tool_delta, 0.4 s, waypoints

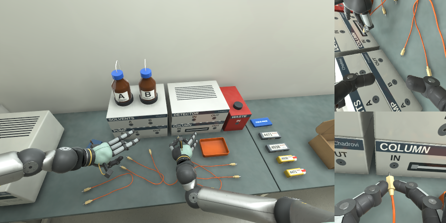R 63 709 430, -5 43 90, 98 -16 13, 4, tips 0 -11 144, 23 88 141, 0 10 146, -23 88 141. L -176 617 313, 62 66 43, -54 75 -38, 40, tips 0 30 129, 23 -101 131, 0 -28 131, -23 -101 131. Base. Camera 798, 0 75 66, 100 0 0

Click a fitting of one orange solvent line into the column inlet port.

R493508541491502498496t500535475i500500500m500452457r500500500 L489513484488500500499t500500500i500498498m500500500r500497497 B500500500
